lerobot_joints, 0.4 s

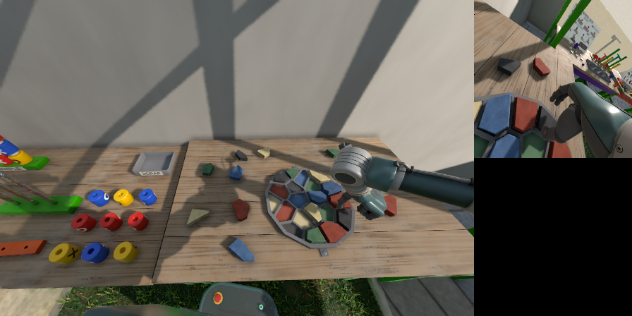R joints 105 64 -121 122 70 -105 155, 406 -326 64, 0 0 -100, -12 -99 0, 55, tips 14 12 124, 23 82 125, 6 82 125, -10 40 60, -22 40 54. Torso joints 610. Base. Camera 130 8 550, 66 10 -74, 15 -99 0
{"j1.pos": 104.9, "j2.pos": 63.6, "j3.pos": -121.3, "j4.pos": 122.4, "j5.pos": 70.2, "j6.pos": -105.2, "j7.pos": 154.7, "grip.pos": 57, "thumb_x.pos": 14.5, "thumb_y.pos": 11.9, "thumb_z.pos": 124.5, "index_x.pos": 23.0, "index_y.pos": 82.1, "index_z.pos": 125.2, "middle_x.pos": 6.0, "middle_y.pos": 81.6, "middle_z.pos": 125.3, "ring_x.pos": -9.7, "ring_y.pos": 40.3, "ring_z.pos": 60.5, "little_x.pos": -22.0, "little_y.pos": 40.1, "little_z.pos": 54.2, "t1.pos": 610.3, "forward.pos": 0.0, "left.pos": 0.0, "turn_left.pos": 0.0}

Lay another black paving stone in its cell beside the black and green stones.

{"j1.pos": 107.4, "j2.pos": 64.4, "j3.pos": -124.1, "j4.pos": 106.9, "j5.pos": 58.3, "j6.pos": -88.2, "j7.pos": 120.9, "grip.pos": 60, "thumb_x.pos": 14.6, "thumb_y.pos": 11.0, "thumb_z.pos": 124.5, "index_x.pos": 24.0, "index_y.pos": 82.8, "index_z.pos": 125.2, "middle_x.pos": 6.0, "middle_y.pos": 82.9, "middle_z.pos": 125.2, "ring_x.pos": -9.7, "ring_y.pos": 38.6, "ring_z.pos": 63.1, "little_x.pos": -21.6, "little_y.pos": 39.3, "little_z.pos": 57.2, "t1.pos": 610.1, "forward.pos": 0.0, "left.pos": -0.1, "turn_left.pos": 0.0}
